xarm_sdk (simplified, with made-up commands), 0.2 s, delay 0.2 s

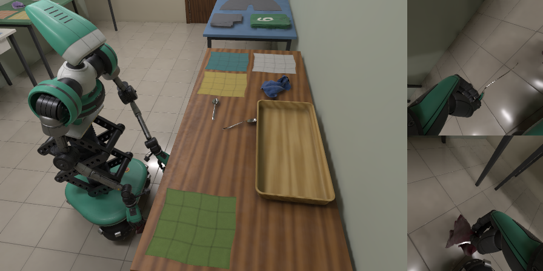R 332 -255 324, -3 32 -95, 36 -88 -31, 0, tips 17 45 121, 22 57 125, 5 52 124, -12 50 122, -27 87 110. L 362 106 353, -28 13 -95, -95 12 30, 0, tips 16 -43 123, 21 -56 126, 4 -54 125, -13 -58 122, -28 -52 109. Base. Camera 849 -1030 1680, -14 74 -66, 99 15 -3
right.set_servo_cartesian([331.5, -255.4, 323.8, -162.0, -5.2, 20.5])
right.set_gripper_position(0)
right.move_thumb(16.9, 45.4, 121.1)
right.move_index(22.3, 57.0, 125.2)
right.move_middle(4.7, 52.0, 123.8)
right.move_ring(-12.2, 50.5, 121.7)
right.move_little(-27.5, 87.5, 109.7)
left.set_servo_cartesian([362.4, 105.7, 353.3, 162.5, 5.0, -98.6])
left.set_gripper_position(0)
left.move_thumb(16.4, -42.8, 123.4)
left.move_index(20.6, -55.8, 125.7)
left.move_middle(3.8, -54.0, 125.1)
left.move_ring(-13.0, -58.1, 121.9)
left.move_little(-27.9, -52.0, 109.2)
base.move(0.0, 0.0, 0.0)

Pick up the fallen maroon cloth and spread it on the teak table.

right.set_servo_cartesian([330.6, -255.2, 364.7, -162.0, -5.1, 20.5])
right.move_thumb(18.3, 62.2, 112.9)
right.move_index(20.3, 42.0, 119.1)
right.move_middle(4.9, 47.6, 121.7)
right.move_ring(-12.3, 50.4, 121.7)
right.move_little(-27.1, 89.2, 109.6)
left.set_servo_cartesian([360.6, 106.5, 393.8, 162.5, 5.0, -98.6])
left.move_thumb(19.0, -62.8, 114.4)
left.move_index(20.1, -41.1, 119.5)
left.move_middle(3.8, -50.3, 123.2)
left.move_ring(-12.9, -56.8, 121.5)
left.move_little(-27.8, -52.0, 109.2)
base.move(-0.1, -0.1, 0.0)
